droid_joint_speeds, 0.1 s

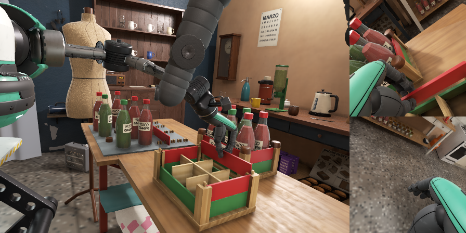R joints 69 118 -40 130 -87 73 -138, 355 -423 359, 0 1 -100, 94 -35 -1, 96, tips 15 -12 123, 21 106 124, 4 106 125, -13 107 122, -28 104 102. L joints 97 22 -106 81 54 -65 86, 622 53 123, 3 -3 -100, -97 -22 -2, 1, tips 14 -38 124, 24 -54 126, 6 -55 125, -10 -43 56, -22 -41 51. Torso joints 264. Base. Camera 262 -520 368, 31 93 -21, 95 -31 6

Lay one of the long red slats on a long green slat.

[0.01, 0.00, 0.03, -0.01, 0.02, 0.03, -0.01, 0.00, 0.000, 0.000, 0.000, 0.000, 0.000, 0.000, 0.000, 0.000, 0.000, 0.000, 0.000, 0.000, 0.000, 0.000, 0.000, 0.05, -0.05, -0.17, -0.04, 0.03, 0.12, 0.10, 0.99, 0.000, 0.000, 0.000, 0.000, 0.000, 0.000, 0.000, 0.000, 0.000, 0.000, 0.000, 0.000, 0.000, 0.000, 0.000, -0.009, 0.000, 0.000, 0.00]
